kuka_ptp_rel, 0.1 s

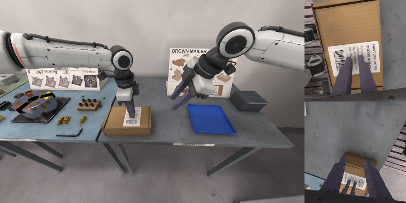R joints 104 52 -88 115 100 -74 -24, 453 -127 164, 22 33 -92, -98 6 -21, 40. L joints 111 18 -112 89 111 -76 -29, 476 58 84, 0 0 -100, 100 -7 0, 14. Torso joints 343. Base. Head -5 43. Camera 152 -8 457, 73 -7 -68, -9 -100 0

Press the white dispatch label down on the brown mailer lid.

R: PTP_REL {A1 -0.06, A2 -0.02, A3 -0.03, A4 -0.11, A5 -0.01, A6 0.03, A7 -0.09}
L: PTP_REL {A1 -0.06, A2 -0.24, A3 -0.65, A4 -0.10, A5 0.11, A6 0.65, A7 -0.11}
